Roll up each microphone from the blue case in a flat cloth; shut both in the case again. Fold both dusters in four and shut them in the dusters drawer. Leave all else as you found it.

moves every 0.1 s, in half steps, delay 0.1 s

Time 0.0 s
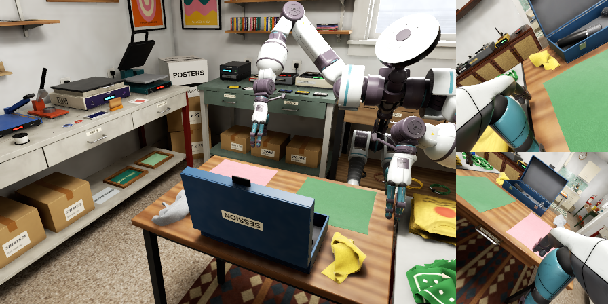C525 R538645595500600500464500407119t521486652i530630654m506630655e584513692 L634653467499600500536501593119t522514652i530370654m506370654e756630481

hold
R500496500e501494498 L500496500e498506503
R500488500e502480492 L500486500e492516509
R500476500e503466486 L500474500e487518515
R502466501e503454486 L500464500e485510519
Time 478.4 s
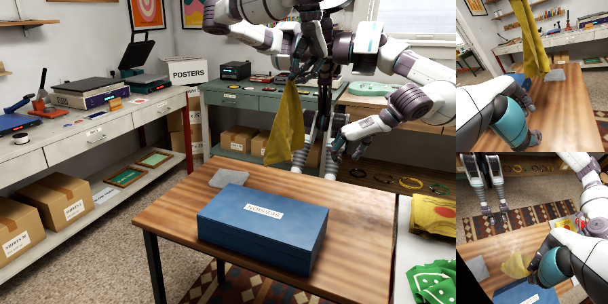C525 R554553499446584490582555517000t516550654i526563654m506565655e491509578 L598615482493595530599504510040t522472653i530412655m506412654e727580516

R495500498500516500500 L495502496525474505500
R495498498500514500500 L495502496524476508500
R495500498500514500500 L495502496525474510500
R495500498499514498500 L495504498526474511500
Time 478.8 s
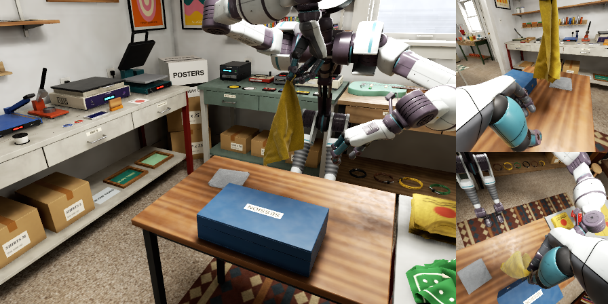C525 R553553498445584495583555508000t516550654i526562654m506565655e491509579 L596615481483588545596504528040t522472653i530412655m506412654e729582518

R495500498500516500500 L493504499524474512500e522502516
R495500498500516500500 L494506501524474512500
R495500498500514500500e500490504 L494504501524474512500
R495500498500514500500 L494504501524474512500
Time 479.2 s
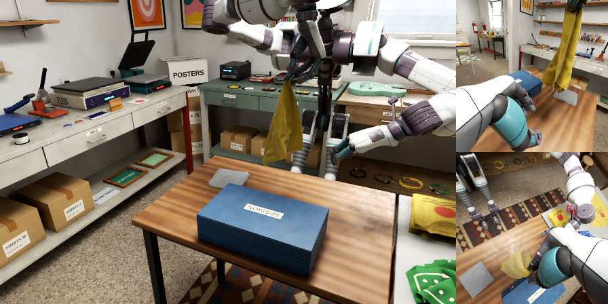C525 R551553498445584501584555499000t516549654i526562654m506565655e490509579 L594615482468577555589505546040t522472653i530412655m506412654e733583521

R495498498500514500500 L493502499523474513500
R495502498500514500500 L491506500523474515500
R495500498500516500500 L488504499522472516500
R495500498500516500500 L488504499523474518500
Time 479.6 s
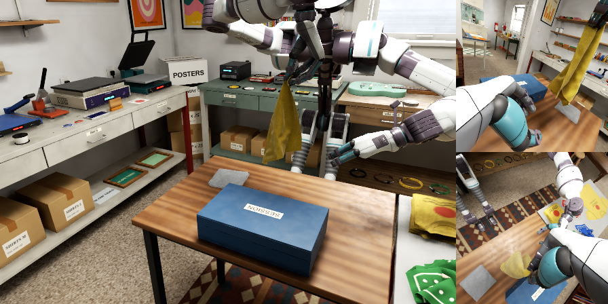C525 R551553498446584506583555491000t516549654i526562654m506565655e490508580 L592615482451564560579503561040t522472653i530412655m506412654e736585525

R495500498500514500500 L488502502521474519500
R495500498500514500500 L488504502519474519500
R495500498500516500500 L483502502517474520500
R493500499500516500500 L480502501518474522500
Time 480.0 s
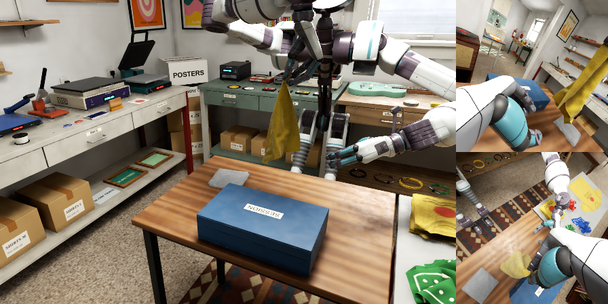C525 R549553498447584512582555482000t516549654i526562654m506565655e490507580 L589615481434548557566502575040t522472653i530412655m506412654e740587529

R493500499500514500500 L479504502516474523500
R494500497498514501500 L480504501516474523500
R496500497498512501500 L483502502515476521500
R497500499500512500500e500492504 L485502501514480518500
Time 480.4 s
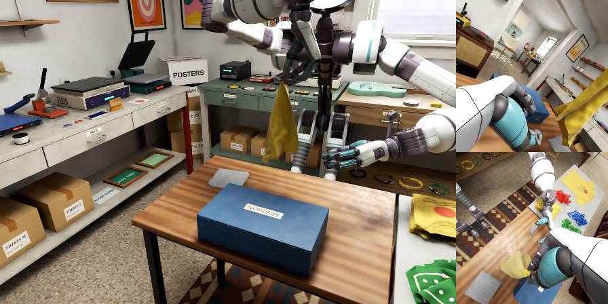C525 R548553498448584518579555474000t516549654i526562654m506565655e489507581 L584615481418530549552502586040t522472653i530412655m506412654e741593534

R497500499 L489500501509486513500
R497500499500506500500 L492502502507490510500
L496500500
hold
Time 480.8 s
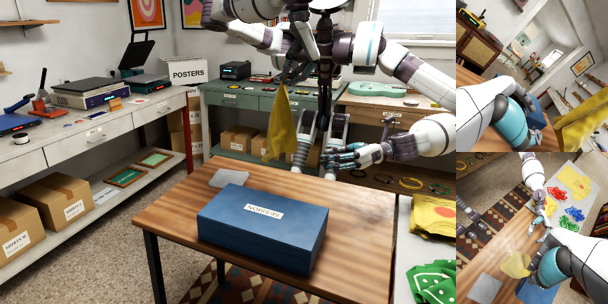C525 R548553498449584521578555469000t516549654i526562654m506565655e489506581 L582615481411519541542500591040t522472653i530412655m506412654e741598537

hold
hold
hold
hold
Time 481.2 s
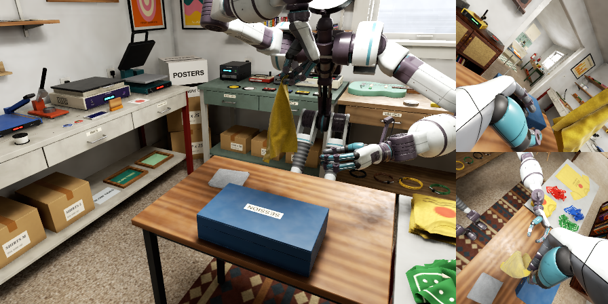C525 R548553498449584521577555468000t516549654i526562654m506565655e489506581 L581615481410518541541500591040t522472653i530412655m506412654e741599537

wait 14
L496500500501502502500t500497501i500504500m500503500
L492502502503504505500t500496501i500505500m500505500
L483504502506506511500t500496500i500505500m500505500
L477504503508508516500t500498500i500501500m500501500
L471504504513512520500t500492498i500505499m500502499e447586523
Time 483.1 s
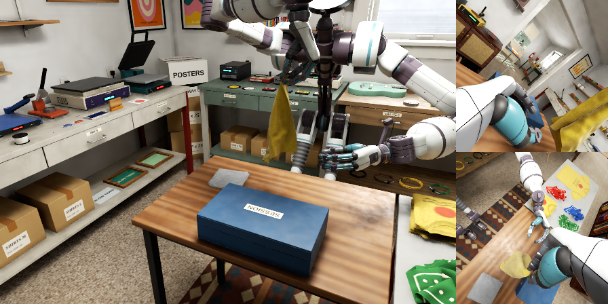C525 R548553498449584521577555468000t516549654i526562654m506565655e489506581 L580615481411514543544500590032t522469654i530417655m506416654e739604538

L466504504515512524500t500499500i500502500m500501500e437590526
L463504503516514526500t500499500e430588525
L463506506516514526500t500493499i500505499m500503500e426586527
L463502506515514524500t499500500i500501500m499500500e421582530
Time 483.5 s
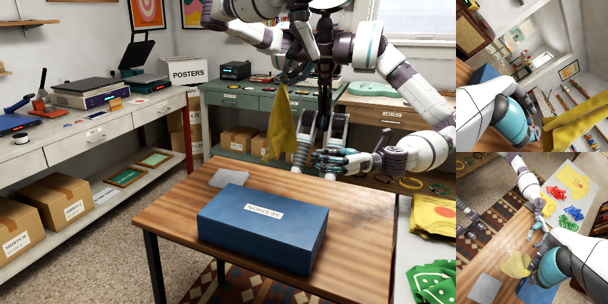C525 R548553498449584521577555468000t516549654i526562654m506565655e489506581 L574615482414496551551499586027t522465653i530419655m506418654e727621543

L463502508514512522500i500498500m500501500e418578533
L463500512512510519500t500504501e430560525
L464498517507506514500
L462492522505504509500
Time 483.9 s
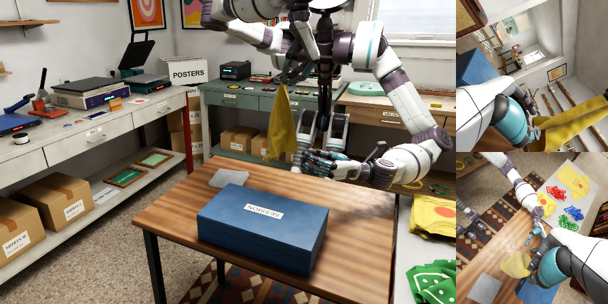C525 R548553498449584521577555468000t516549654i526562654m506565655e489506581 L567614484421478557559499581025t521465653i530419654m506419654e712636548

R500498500 L463488524m500499500
L465488525
L472490524
L480494517
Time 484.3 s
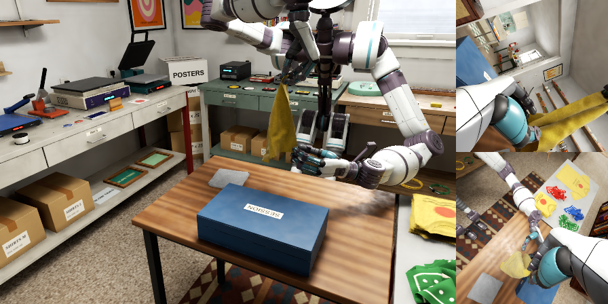C525 R548553498449584521577555468000t516549654i526562654m506565655e489506581 L559612489423474559561500580027t521465653i530419654m506419654e706639549

L489496510
L495498503
L498500501
hold
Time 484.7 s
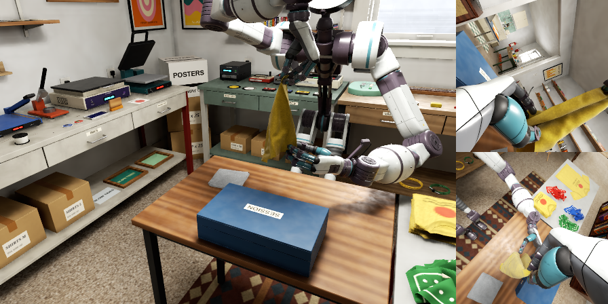C525 R547553498449584521577555468000t516549654i526562654m506565655e489506581 L556611491423474558560500580027t521465653i530419654m506418654e705640549

hold
hold
hold
hold
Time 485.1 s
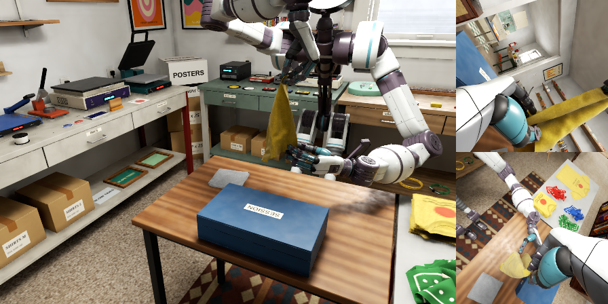C525 R547553498449584521577555468000t516549654i526562654m506565655e489506581 L556611491423474558560500580027t521465653i530419654m506418654e705640549

hold
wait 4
Lt500499500
Lt500495500i500503500m500504500
Lt500495500i500504500
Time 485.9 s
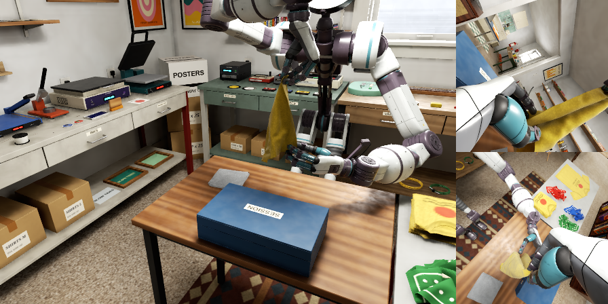C525 R547553498449584521577555468000t516549654i526562654m506565655e489506581 L556611491423474558560500580026t521465653i530419654m506418654e705640549

Lt500495500i500504500m500505500
Lt500495500i500504500m500505500
Lt500495500i500504500m500505500
Lt500495500i500504500m500505500
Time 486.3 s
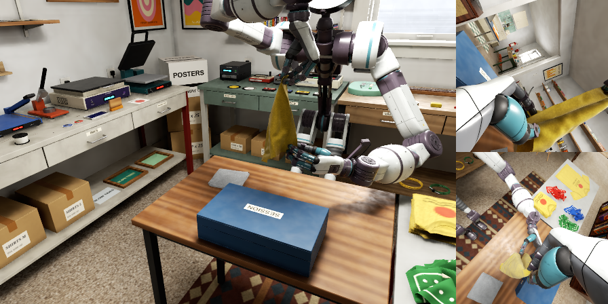C525 R547553498449584521577555468000t516549654i526562654m506565655e489506581 L556611491423474558560500580015t522459653i530423654m506424654e705640549

Lt500495500i500504500m500505500
Lt500495500i500505500m500505500
Lt500495500i500505500m500505500
Lt500495500i500505500m500505500
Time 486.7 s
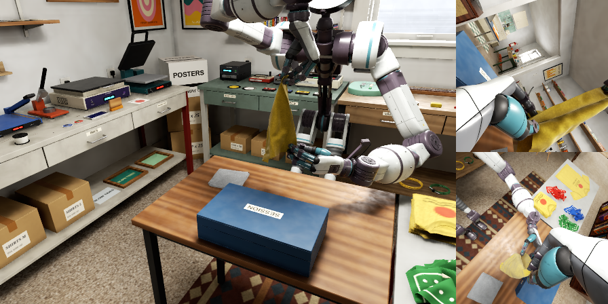C525 R547553498449584521577555468000t516549654i526562654m506565655e489506581 L556611491423474558560500580003t522453653i530429655m506431654e705640549

Lt500495500i500505500m500505500
Lt500493500i500506500m500506500
Lt500497499i500507499
Lt500493498i500506498m500503499
